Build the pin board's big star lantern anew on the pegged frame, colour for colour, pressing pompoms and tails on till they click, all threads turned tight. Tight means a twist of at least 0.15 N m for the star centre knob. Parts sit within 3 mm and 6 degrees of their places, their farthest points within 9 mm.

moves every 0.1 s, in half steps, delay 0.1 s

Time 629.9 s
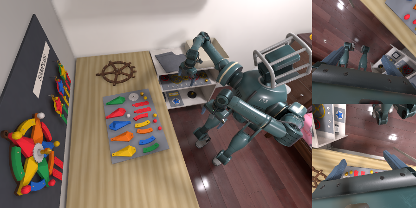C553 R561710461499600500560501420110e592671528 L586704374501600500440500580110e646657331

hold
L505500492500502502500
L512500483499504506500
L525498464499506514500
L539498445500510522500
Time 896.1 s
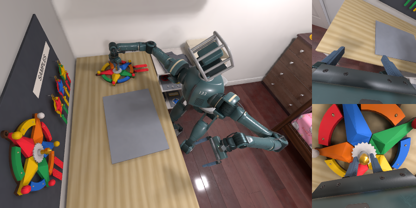C553 R424755535500600500580500440035e499707548 L565717329424564492479487597110e675710344

R500500500500392500500
R500500500500390500500
R500500500500390500500
R500500500500390498500e498508502
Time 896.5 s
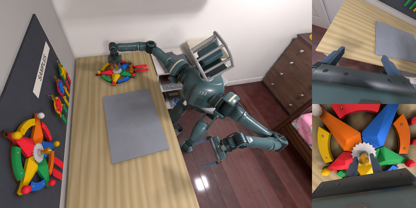C553 R425755535500600500599500514035e499706548 L565717329424564492479487597110e675710344

R500500500500390498500
R498500500498390500500
R500500500500392500500
R502500500500392500500
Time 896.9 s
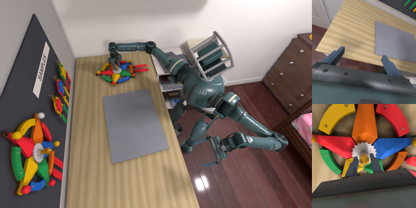C553 R424755535500600500560500580035e498707548 L565717329424564492479487597110e675710344

R500500500500390498500
R500500500498390498500
R500500500498390498500
R500500500500390500500
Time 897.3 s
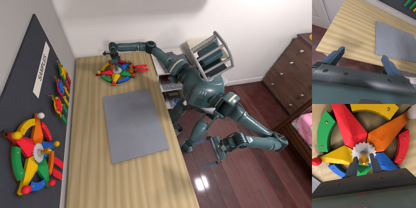C553 R424755535500600500487500599035e498707548 L565717329424564492479487597110e675710344

R500500500500390500500
R500500500500392500500e500504502
R500500500498392500500
R500500500498390498500
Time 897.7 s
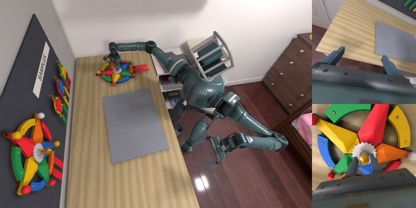C553 R425755535500600500421500561035e499707548 L565717329424564492479487597110e675710344

R500500500500390498500
R500500500500390500500
R500500500500390500500
R500500500500390500500
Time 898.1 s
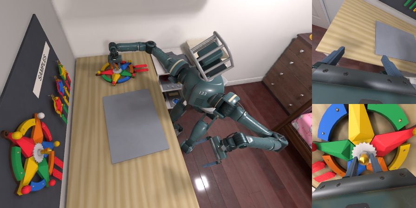C553 R425755535500600500401500488035e499707548 L565717329424564492479487597110e675710344

R500500500500390498500
R500500500500392498500e498508502
R500500500498392498500
R498500498498394500500
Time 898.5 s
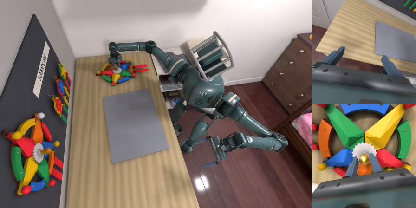C553 R425755535500600500438500422035e499707548 L565717329424564492479487597110e675710344

R500500500500412500500
R500500500500438500482
R500500502500486500500
R500502500500532500500
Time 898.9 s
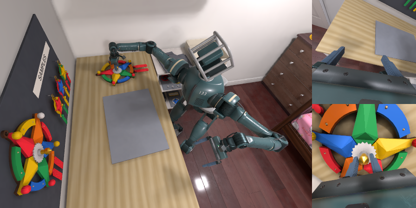C553 R424755535500600500495500400029e499707548 L565717329424564492479487597110e675710344

R500502500500574500500
R500504500500598500500
R500504500502608500500
R500506500502608500500
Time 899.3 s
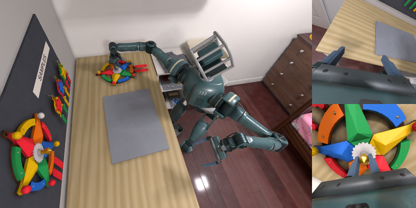C553 R424755535500600500455500411027e499707548 L565717329424564492479487597110e675710344

R500506500502610500500
R500506500502610500500e498506502
R500506500502610500500
R500506500502610500500
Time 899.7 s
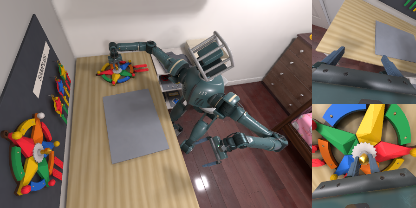C553 R425755535500600500405500469027e498707548 L565717329424564492479487597110e675710344

R500506500502610502500
R500506500502610502500
R500506500500610500500
R500506500500608500500
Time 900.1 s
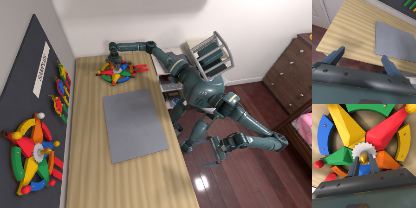C553 R425755535500600500411500545027e499707548 L565717329424564492479487597110e675710344

R500506500500608502500
R500506500502610502500e500504502
R500506500502610500500
R500506500502610500500
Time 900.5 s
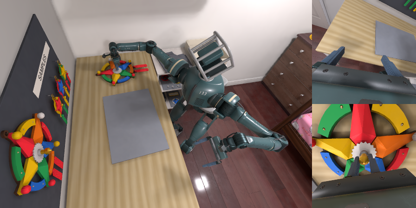C553 R425755535500600500468500595027e499707548 L565717329424564492479487597110e675710344

R500506500502610500500
R500506500502610500500
R500506500502610500500
R500506500502610500500
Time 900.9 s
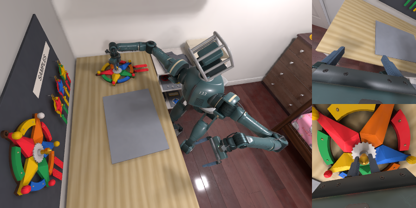C553 R425755535500600499544501590027e499707548 L565717329424564492479487597110e675710344

R500506502502610500500
R500506500502610500500e498506500
R500506500502610500500
R500506500502610500500
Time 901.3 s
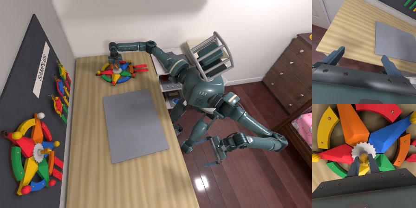C553 R425755535500600500595500533027e499707548 L565717329424564492479487597110e675710344

R500506500502608500500
R500506500500610500500
R500504500500610500500
R500504500502606500500
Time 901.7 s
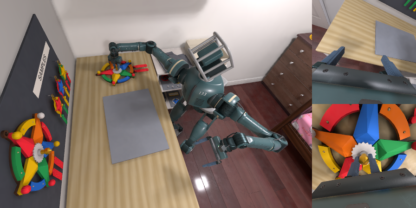C553 R425755535500600500590500457027e499707548 L565717329424564492479487597110e675710344

R500504500502588500500
R500504500502564500500
R500504500502536500500
hold
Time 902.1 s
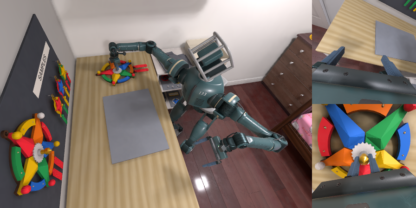C553 R425756535500600500548499412027e498706548 L565717329424564492479487597110e675710344

hold
hold
R500504500500478500510
R500502500500452500508
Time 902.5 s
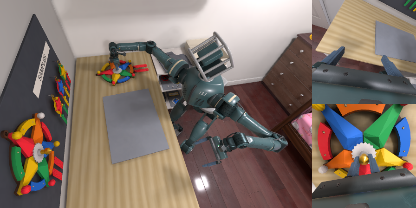C553 R425756535500600500542499409027e498706548 L565717329424564492479487597110e675710344

R500500502500424500500
R500498502500402500500
R500500500500392500500
R500500500500390500500
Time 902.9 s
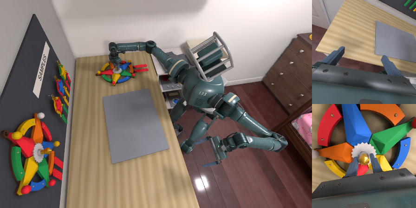C553 R425756535501600500580499440035e499706548 L565717329424564492479487597110e675711344

R500500500500390500500
R500500500500390500500
R500500500500390500500
R500500500500392498500e498506500
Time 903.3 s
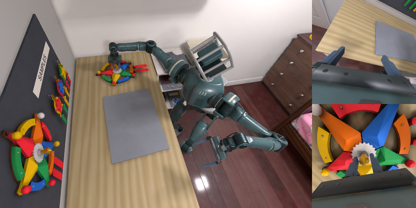C553 R425756535500600500599500514035e499705548 L565717329424564492479487597110e675710344

R500500500500392498500
R500500498498390500500
R500500500498390500500
R500500500500390500500
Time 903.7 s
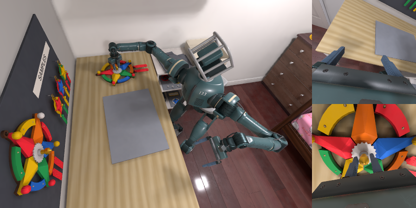C553 R425756535500600500561500579035e499706548 L565717329424564492479487597110e675710344

R500500500500390500500
R500500500500390500500
R500500500500390498500
R500500500500390498500e498508500
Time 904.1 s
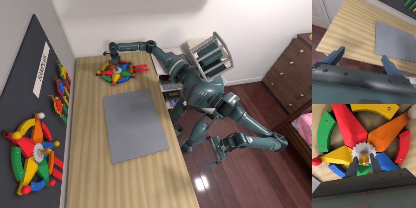C553 R425756535500600500487500599035e499705548 L565717329424564492479487597110e675710344

R500500500500390498500
R500500500498392500500
R500500500498392500500
R500500500500390500500
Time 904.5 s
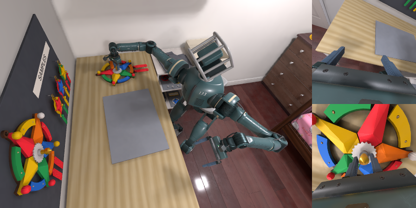C553 R425756535500600500421500561035e499706548 L565717329424564492479487597110e675711344

R500500500500390498500
R500500500500390498500
R500500500498390500500
R500500500498390500500
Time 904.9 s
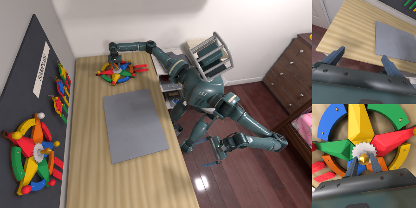C553 R425756535500600500401500488035e499706548 L565717329424564492479487597110e675711344

R500500500500390498500
R500500500500390498500e498506500
R500500500500390500500
R500500500500394500500
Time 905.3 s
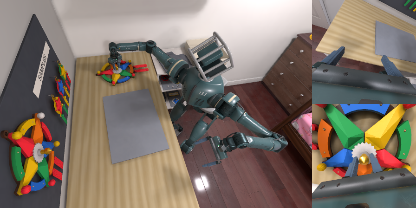C553 R425756535501600500438500421035e499706548 L565717329424564492479487597110e675710344

R500502500500412500500
R500500500500440498482
R500500500500488500500
R500500500500536500500
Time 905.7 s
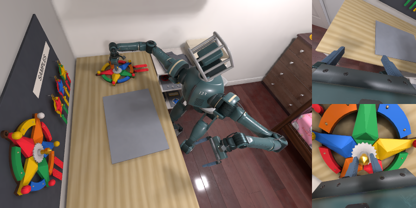C553 R425756535500600500496500400033e499706548 L565717329424564492479487597110e675710344

R500502500500578500500
R500504500500602500500
R500504500500614500500
R500506500500616502500e500504502
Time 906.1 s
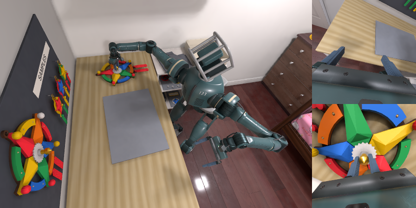C553 R425756535500600500452500412026e499706548 L565717329424564492479487597110e675710344

R500508500502616502500
R500508500502616500500
R500510500500616500500
R500510500500616500500
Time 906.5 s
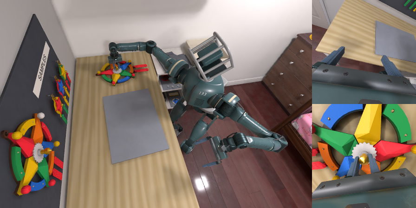C553 R425756535500600500403500475027e499706548 L565717329424564492479487597110e675711344

R500512500500618500500
R500512500502618500500
R500512500502616500500e502506502
R500512500502616500500
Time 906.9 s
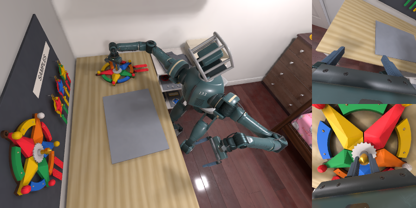C553 R425756535500600500417500555027e499706548 L565717329424564492479487597110e675711344

R500512500502616500500
R500512500502618500500
R500512500502618500500
R500512500502618500500
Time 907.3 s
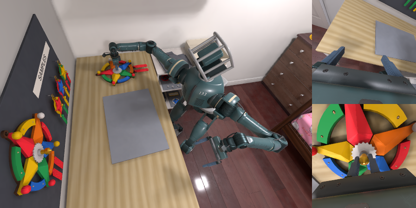C553 R425756535500600500484500599027e499706548 L565717329424564492479487597110e675711344

R500512500502616500500
R500510500502616500500
R500510500500618500500
R500510500500618500500e500506502
